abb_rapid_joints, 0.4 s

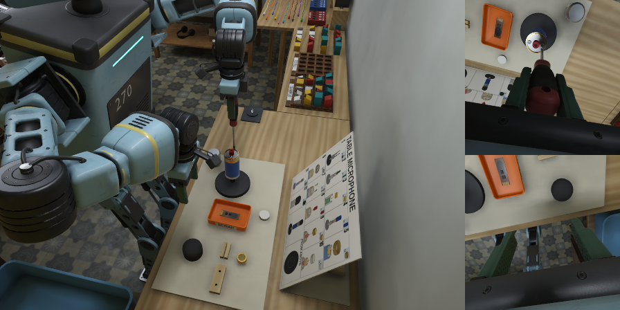R joints 118 52 -114 131 -89 76 -105, 335 -218 252, 0 -1 -100, 3 -100 1, 74. L joints 119 19 -100 105 -76 81 -92, 394 29 330, 1 -1 -100, -7 100 -1, 31. Torso joints 501. Base. Camera 582 -687 889, -18 68 -71, 97 24 -2
T_ROB_R: MoveAbsJ [118.1,52.3,-113.8,131.3,-89.4,76.2,-104.6], vmax, fine, tool0;
T_ROB_R: g_MoveTo 74.4;
T_ROB_L: MoveAbsJ [118.9,18.7,-100.2,105.1,-75.7,81.1,-92.0], vmax, fine, tool0;
T_ROB_L: g_MoveTo 31.4;
Set_torso [501.4];
Set_base [0.0,0.0,0.0];

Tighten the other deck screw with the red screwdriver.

T_ROB_R: MoveAbsJ [118.0,52.3,-113.9,131.3,-89.5,76.2,-104.7], vmax, fine, tool0;
T_ROB_L: MoveAbsJ [124.0,17.7,-104.5,104.4,-71.1,77.5,-46.7], vmax, fine, tool0;
T_ROB_L: g_MoveTo 0.0;
Set_base [-0.2,-0.1,0.0];
